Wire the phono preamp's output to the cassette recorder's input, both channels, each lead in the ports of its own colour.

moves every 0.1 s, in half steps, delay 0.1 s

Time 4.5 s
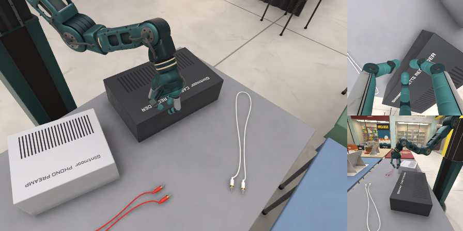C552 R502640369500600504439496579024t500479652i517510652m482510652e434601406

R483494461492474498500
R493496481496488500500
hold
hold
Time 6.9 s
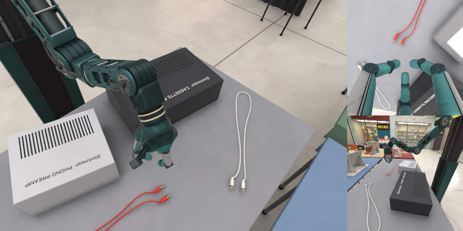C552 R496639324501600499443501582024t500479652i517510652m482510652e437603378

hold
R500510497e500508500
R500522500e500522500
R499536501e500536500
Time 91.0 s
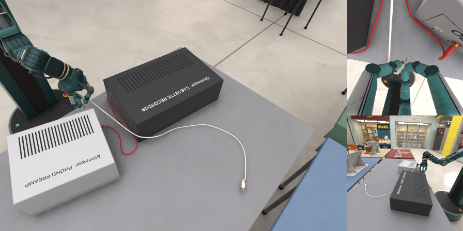C552 R417677400501600499415500448004t500483652i506504649m494504649e359640436

R502560506
R500536500500498500500
hold
R500500500500500500500
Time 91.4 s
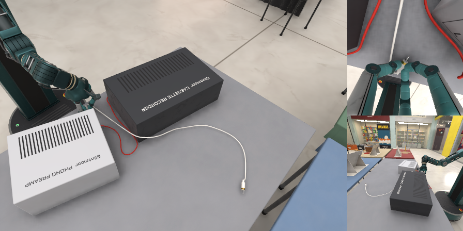C552 R418687401500600500419500441004t500483652i506504649m494504649e358642438

hold
Rt500534478i471483471
R500498500t500527485i478487481m521488482
Rt500511495i496498496m504498496
Rt500498500i510506503m490506503
Rt500497500i512507504m488507504
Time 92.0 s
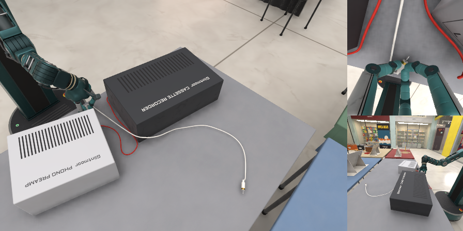C552 R418687401500600500419500441005t500482652i506504649m493504649e358642438

Ri513507504m487507504
Rm494504502
Ri502501500m499501500
Ri499499500
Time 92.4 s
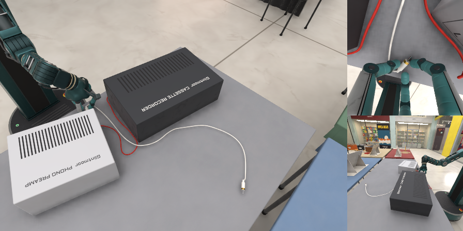C552 R418687401500600500419500441026t500479652i519511653m481511653e358642438

hold
hold
R500474500501502494500t500501500i498499499
R500454500502506489500t500507497i490495495m509495496
R499458498502510479500t500502500i498499500m501499500
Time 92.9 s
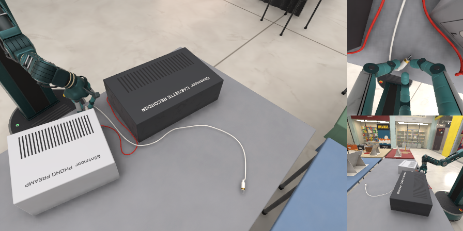C552 R418684401503600500418502442024t500480652i517510652m482510652e358642438

R497480500501514472500t500505498i494496497m506497497
R496492501501516467500t500511495i486492492m514492492
R497492502502518466500t500501500i499499500m501500500
R498492501502518466500t500503499i495497498m505497498
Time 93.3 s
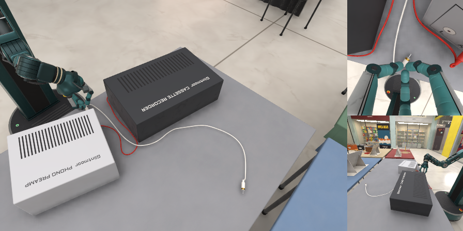C552 R418679401524597499415520451001t500490648i506504647m493504647e351649440

R498494501501518464500t500492504i509505505m492505505
R497498502500518466500
R495498504501518467500
R496498505501516467500
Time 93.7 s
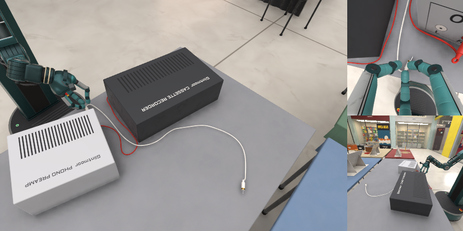C552 R418678402547588495417542463016t500483652i513508652m486508652e342658446

R496500505501518467500
R495502506501520467500
R496502508500520466500
R496502508501520467500
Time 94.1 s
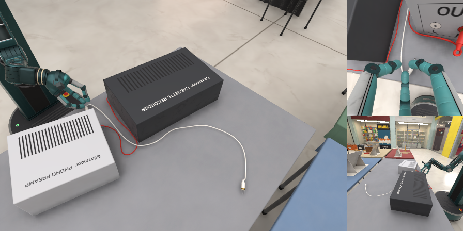C552 R418677403566575488426561474019t500482653i515509652m485509652e333666455

R494502509501520467500
R496502511501522467500
R496504511502524469500
R495504514503526473500
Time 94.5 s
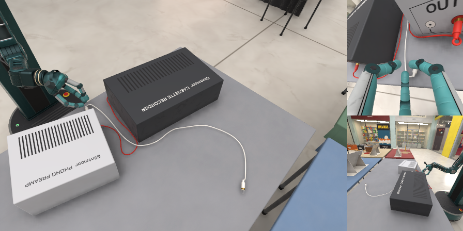C552 R417677404579557477439578485019t500482653i515509652m485509652e325671466

R495504514503526473500
R495502514505530476500
R493502515506532481500
R495500516508534487500
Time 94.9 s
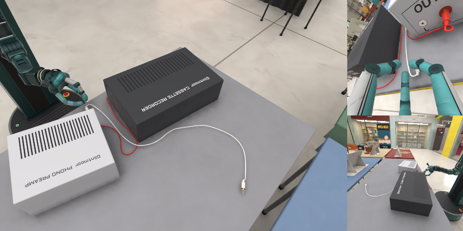C552 R416677407582544462452588499019t500482653i515509652m484509652e319674477

R495500516508536491500
R495500516508536497500
R495498516507538502500
R496494515508538504500
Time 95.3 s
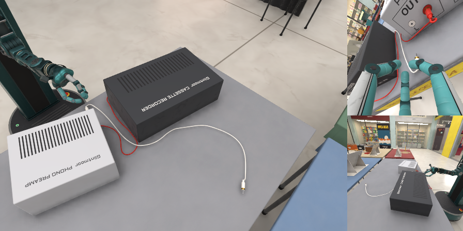C552 R415677410571543445458590516019t500482653i515509652m484509652e314675484

R495492514510536503500
R493492510515534504500
R492492509521532505500
R495492506526526508500
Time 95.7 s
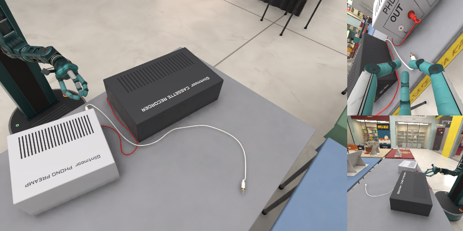C552 R413676412554550433462586534019t500482653i515509652m484509652e316675484

R497496502530520510500
R504504492528512511500
R509514486523506511500
R508512487
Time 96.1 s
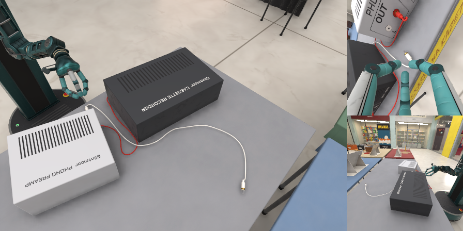C552 R413676412542567438462574555019t500482653i515509652m484509652e324674481

hold
hold
R498500501500500500500
R500502497
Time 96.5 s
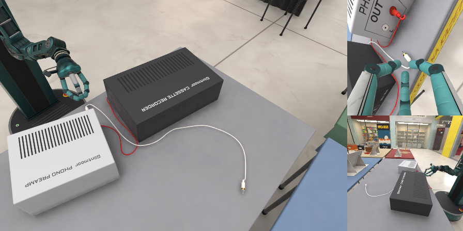C552 R413678411540569440461572557019t500482653i515509652m484509652e326673480

R511512484501502502500
R520520470
R523524463
R521526465
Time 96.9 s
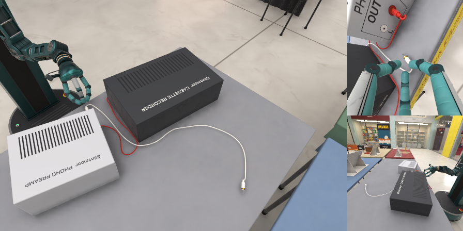C552 R416681407539570440461571558019t500482653i515509652m484509652e329673478

R513522478
R505518494
R501516502
R501514502
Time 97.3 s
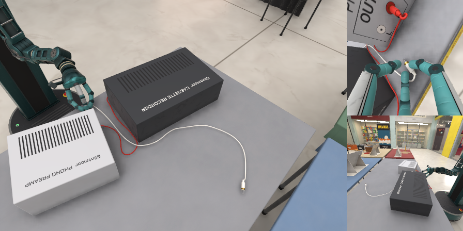C552 R419685403539570440461571558019t500482653i515509652m484509652e332672476

R500508500500502500500
Rt500503500i498499500m502499500
R500502500t500505500i496498500m504498500
R500504500t500505500
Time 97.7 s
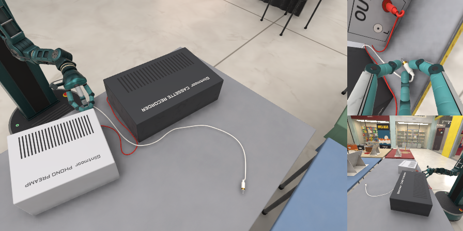C552 R419687403539570440462571559017t500483653i515508652m485509652e331672477

Rt500505500i496498500m504498500
R500504500t500502499i497498499m502499499
Rt500505497i492496496m507496496
Rt500507496i489494494m511494494
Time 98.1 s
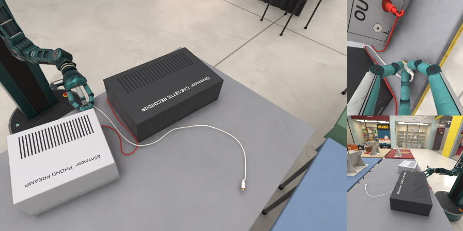C552 R419687403539570440462572558010t500488652i512507653m487507652e331672477

hold
hold
R500498500t500501500
R500494500
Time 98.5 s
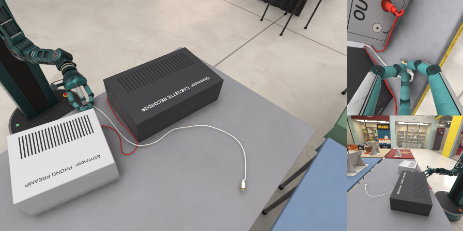C552 R419687403539570440462572558005t500495649i511507652m488507652e331672477

R500486500
R500478500
R499466498
R500454500
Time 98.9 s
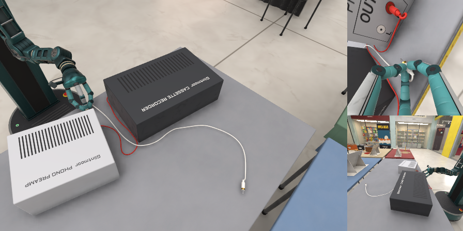C552 R419684403539570440462571559004t500495649i511507652m488507652e332672477

R500438500
R500430500
R500452500
hold
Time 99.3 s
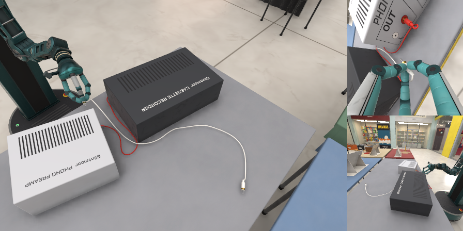C552 R418671403539570440462572558004t500495649i511507652m488507652e335671475

hold
hold
R492506469498500497500
R486514441496502495500
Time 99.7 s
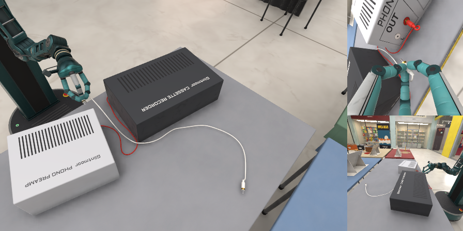C552 R419670403539570440462572558004t500495649i511507652m488507652e336670475

R491526434
R502530449499502498500
R504520472
R503506490
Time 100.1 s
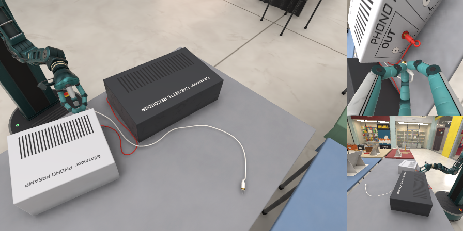C552 R417676390539568438464573558004t500495649i511507652m488507652e336670471

R500500500
hold
R502500499498500501500
R507500490496500508500
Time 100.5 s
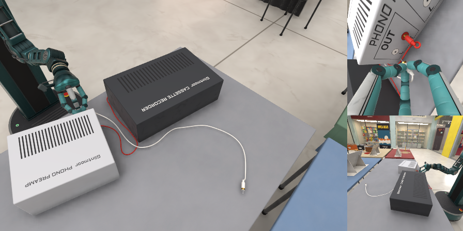C552 R417676390539568438464573558004t500495649i511507652m488507652e336670470

R513500481495500514500
R515500477495500516500
R516500478493500515500
R509500486
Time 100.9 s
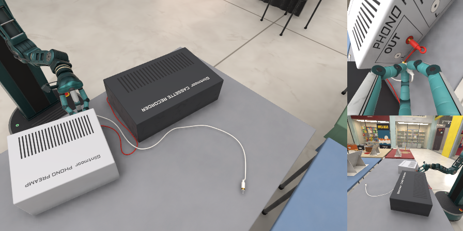C552 R420676386533569436457572555004t500495649i511507652m488507652e340668468

hold
R500500500500500500500
hold
hold
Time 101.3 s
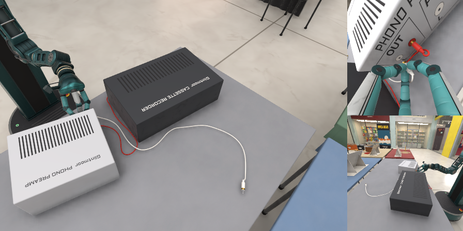C552 R421676385531569435455571554004t500495649i511507652m488507652e342667467

R502500499
R505500496
R505500494
R502498493
R502500493
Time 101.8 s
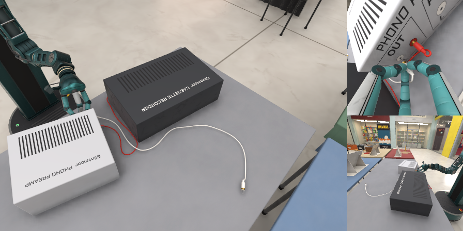C552 R422676384531569435456571554004t500495649i511507652m488507652e342666466

R504500495
R502500496
hold
hold
